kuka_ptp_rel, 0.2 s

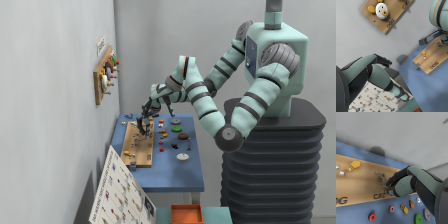R joints 38 -1 -32 76 35 -125 121, 495 -47 919, -11 9 -99, 75 -64 -14, 5, tips 12 30 106, 20 47 105, 6 49 105. L joints 33 33 -21 128 80 -139 98, 433 178 1093, 0 0 -100, -100 0 0, 81, tips 13 10 103, 18 -89 104, 3 -90 105. Torso joints 371. Base. Camera 410 1533 1639, -1 -93 -37, -100 1 -1

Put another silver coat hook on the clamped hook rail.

R: PTP_REL {A1 0.08, A2 -0.16, A3 0.24, A4 -0.72, A5 0.07, A6 0.41, A7 0.09}
R: GRIP(0.0)
L: PTP_REL {A1 0.00, A2 0.01, A3 -0.01, A4 0.06, A5 0.05, A6 -0.06, A7 0.08}
